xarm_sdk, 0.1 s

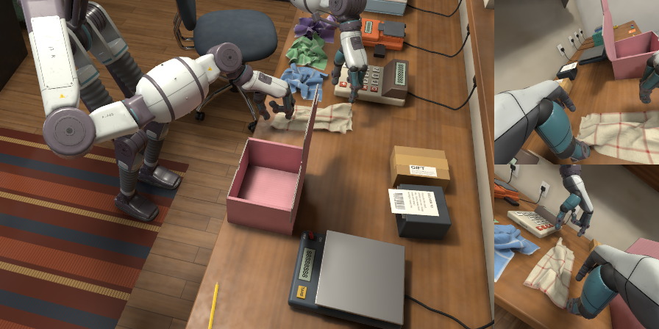R 657 -56 814, 18 5 -98, 95 24 19, 27, tips 21 25 153, 22 91 155, 9 55 93. L 816 89 862, -4 -12 -99, -74 68 -5, 53, tips 21 -8 153, 21 -108 154, 9 -54 93. Base. Camera 1005 -1024 1743, -28 60 -75, 91 42 0
right.set_servo_cartesian([657.4, -56.1, 814.3, 169.3, -0.4, 104.5])
right.set_gripper_position(196)
right.move_thumb(21.4, 25.1, 153.4)
right.move_index(21.9, 91.2, 155.0)
right.move_middle(8.7, 54.5, 92.7)
left.set_servo_cartesian([815.6, 88.7, 861.5, -177.0, -6.8, -132.9])
left.set_gripper_position(378)
left.move_thumb(21.2, -7.9, 153.3)
left.move_index(21.1, -108.0, 154.5)
left.move_middle(8.9, -54.4, 93.0)
base.move(0.0, 0.0, 0.0)

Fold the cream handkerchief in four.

right.set_servo_cartesian([666.1, -50.0, 822.4, 170.7, -2.2, 104.2])
right.set_gripper_position(302)
right.move_thumb(21.4, 14.0, 153.4)
right.move_index(21.4, 102.2, 155.0)
right.move_middle(8.7, 54.5, 92.8)
left.set_servo_cartesian([806.1, 95.7, 863.2, -176.9, -10.2, -125.6])
left.set_gripper_position(379)
left.move_thumb(21.0, -7.5, 153.3)
left.move_index(21.1, -108.4, 154.5)
left.move_middle(8.9, -54.3, 93.1)
base.move(0.0, -0.1, 0.0)
